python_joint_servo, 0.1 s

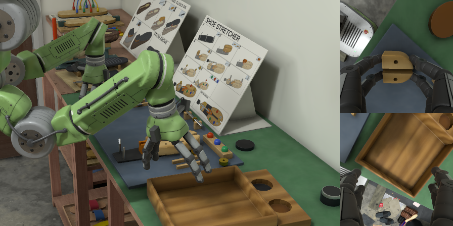R joints 29 -30 65 93 118 158 145, 403 -349 144, 23 -1 -97, 50 -86 13, 126, tips 18 -74 147, 18 74 147, -18 74 147, -18 -74 147. L joints 13 -32 68 71 129 136 -28, 413 276 34, 0 0 -100, 80 59 0, 45, tips 19 30 146, 18 -31 146, -18 -31 146, -18 31 146. Torso joints 724. Base. Camera -99 -1367 816, 39 82 -43, 91 -42 2
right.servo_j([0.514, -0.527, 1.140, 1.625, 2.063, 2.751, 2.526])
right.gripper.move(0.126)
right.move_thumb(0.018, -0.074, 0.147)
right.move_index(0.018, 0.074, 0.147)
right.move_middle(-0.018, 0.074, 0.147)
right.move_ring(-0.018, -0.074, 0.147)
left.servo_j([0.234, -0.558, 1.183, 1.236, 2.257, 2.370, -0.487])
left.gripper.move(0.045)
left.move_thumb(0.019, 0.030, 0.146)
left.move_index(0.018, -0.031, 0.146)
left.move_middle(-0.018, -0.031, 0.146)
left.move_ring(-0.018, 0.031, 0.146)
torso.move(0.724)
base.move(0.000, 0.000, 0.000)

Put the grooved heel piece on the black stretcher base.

left.servo_j([0.233, -0.564, 1.201, 1.234, 2.244, 2.388, -0.493])
left.gripper.move(0.030)
left.move_thumb(0.018, 0.013, 0.142)
left.move_index(0.018, -0.004, 0.138)
left.move_middle(-0.018, -0.005, 0.138)
left.move_ring(-0.018, 0.004, 0.138)
